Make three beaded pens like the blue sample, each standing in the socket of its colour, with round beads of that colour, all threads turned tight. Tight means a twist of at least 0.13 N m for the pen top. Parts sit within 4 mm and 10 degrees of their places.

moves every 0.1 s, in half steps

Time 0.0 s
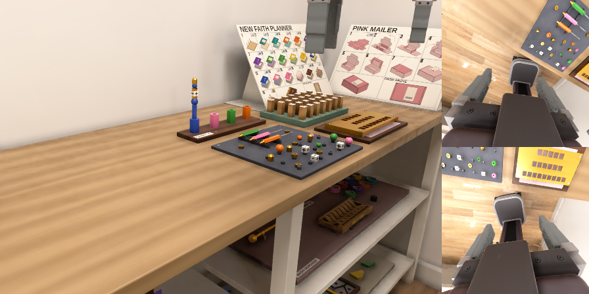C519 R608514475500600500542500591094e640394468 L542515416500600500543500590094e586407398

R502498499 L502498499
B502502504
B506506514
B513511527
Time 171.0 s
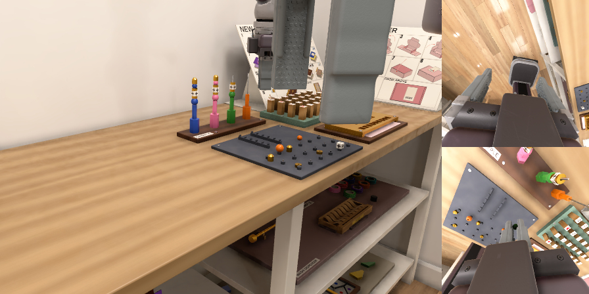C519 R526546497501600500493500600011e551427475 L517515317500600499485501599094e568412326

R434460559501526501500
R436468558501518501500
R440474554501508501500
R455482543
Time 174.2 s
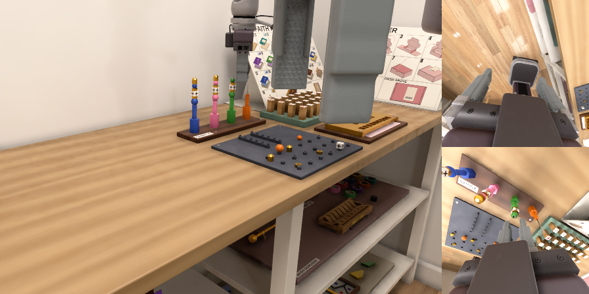C519 R516546512500600500503500600019e549437480 L517515317500600499485501599094e568412326

R548510459500476500500
R534518447500468500500
R525522442499464499500
R525524442499464499500
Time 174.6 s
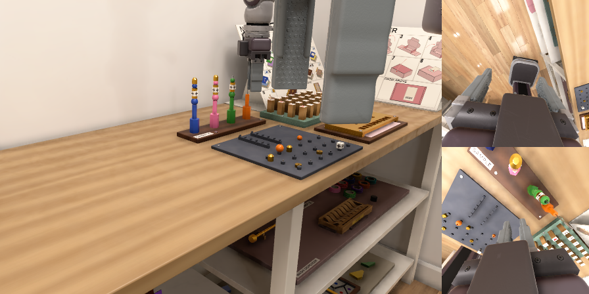C519 R522550501500600500479500598019e550433477 L517515317500600499485501599094e568412326

R525524442500464500500
R525522442500464500500
R528522442500464500500
R528522442500464500500
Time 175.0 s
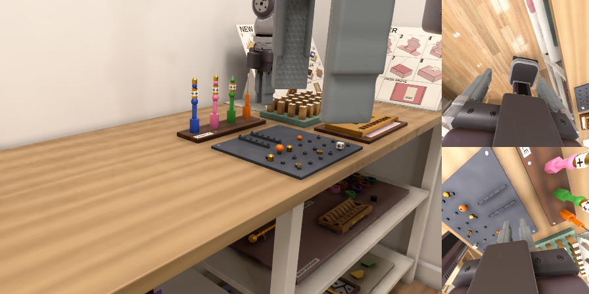C519 R528556488500600501453499588019e548433473 L517515317500600499485501599094e568412327

R525522442500464500500
R525522442497462500500
R525522442497462500500
R525522442500464500500
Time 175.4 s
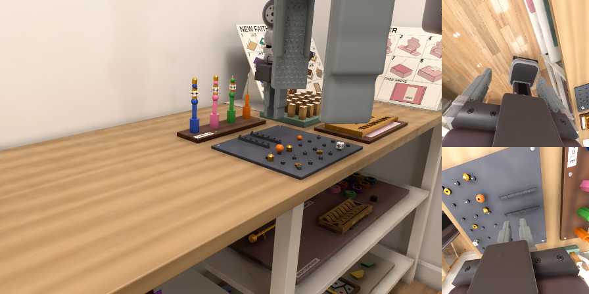C519 R533561478500600500433500574019e546435469 L517515317500600499485501599094e568412327

R527522443501464501500
R527522443500464500500
R524520446500466500500
R523520451500470500500
